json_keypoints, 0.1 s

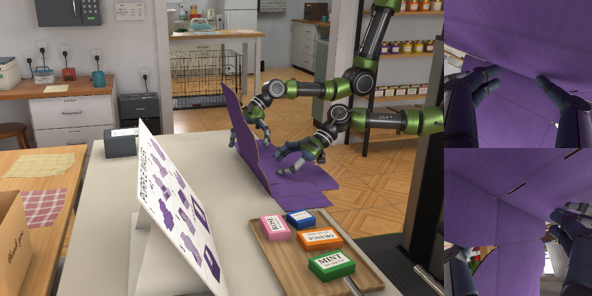R 639 -102 60, 29 69 -66, -86 49 13, 104, tips 0 -65 145, 12 56 147, -12 56 147. L 572 25 29, 73 -40 -55, 25 91 -33, 52, tips 0 35 146, 12 -34 146, -12 -34 147. Base. Camera 1019 1158 545, -20 -91 -36, -98 22 -1
{"right": {"points": [604.2, -184.7, 139.8, 692.6, -132.5, 52.0, 585.6, -71.7, 68.2], "thumb": [0.0, -65.4, 144.5], "index": [11.5, 55.9, 146.7], "middle": [-11.5, 55.9, 146.6]}, "left": {"points": [484.7, 73.5, 95.1, 581.4, 58.0, 16.8, 563.2, -7.9, 41.0], "thumb": [0.0, 35.4, 145.5], "index": [11.5, -34.2, 146.5], "middle": [-11.5, -34.2, 146.5]}, "base": [0.0, 0.0, 0.000]}

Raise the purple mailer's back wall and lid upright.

{"right": {"points": [604.3, -147.7, 122.1, 699.1, -127.9, 30.0, 608.6, -52.7, 28.2], "thumb": [0.0, -57.5, 145.5], "index": [11.5, 56.0, 146.5], "middle": [-11.5, 56.0, 146.5]}, "left": {"points": [485.7, 75.3, 86.2, 582.4, 64.4, 4.0, 561.3, -12.9, 33.8], "thumb": [0.0, 48.4, 146.8], "index": [11.5, -34.0, 146.9], "middle": [-11.5, -34.1, 146.9]}, "base": [0.1, 0.1, 0.000]}
